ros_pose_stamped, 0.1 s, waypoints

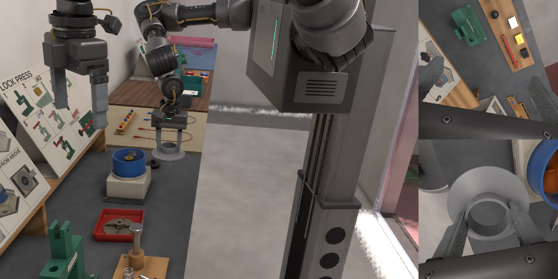R 360 -185 167, 0 0 -100, 99 -15 0, 53. L 532 341 468, 0 0 -100, -64 77 0, 110. Base. Camera 410 965 685, -14 -91 -39, -99 13 7
right_pose: {position: {x: 0.3605, y: -0.1852, z: 0.1672}, orientation: {x: 0.760, y: 0.650, z: 0.002, w: 0.002}}
right_gripper: {position: 0.0531}
left_pose: {position: {x: 0.5318, y: 0.3413, z: 0.4678}, orientation: {x: 0.343, y: -0.939, z: -0.001, w: 0.001}}
left_gripper: {position: 0.1100}
base: {forward: 0.0000, left: 0.0000, turn_left: 0.000}

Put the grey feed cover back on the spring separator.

right_pose: {position: {x: 0.4735, y: -0.1905, z: 0.1825}, orientation: {x: 0.759, y: 0.651, z: -0.002, w: 0.000}}
right_gripper: {position: 0.0472}
left_pose: {position: {x: 0.5320, y: 0.3408, z: 0.4677}, orientation: {x: 0.341, y: -0.940, z: -0.001, w: 0.000}}
base: {forward: 0.0009, left: 0.0000, turn_left: 0.001}
